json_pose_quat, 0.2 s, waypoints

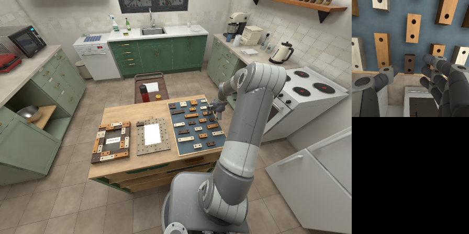R 641 -126 72, 3 2 -100, 96 28 4, 49, tips 0 -38 176, 30 35 178, 0 35 178, -30 35 178. Base. Camera 16 159 814, 63 3 -78, 4 -100 0
{"arm": {"position": [0.641, -0.126, 0.072], "rotation": [0.008, 0.601, 0.799, 0.018], "gripper": 0.049, "thumb": [0.000, -0.038, 0.176], "index": [0.030, 0.035, 0.178], "middle": [0.000, 0.035, 0.178], "ring": [-0.030, 0.035, 0.178]}, "base": [0.000, 0.000, 0.000]}

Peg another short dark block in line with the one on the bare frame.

{"arm": {"position": [0.642, -0.130, 0.067], "rotation": [0.009, 0.599, 0.800, 0.017], "thumb": [0.000, -0.037, 0.176], "index": [0.030, 0.036, 0.178]}, "base": [0.000, 0.000, 0.001]}
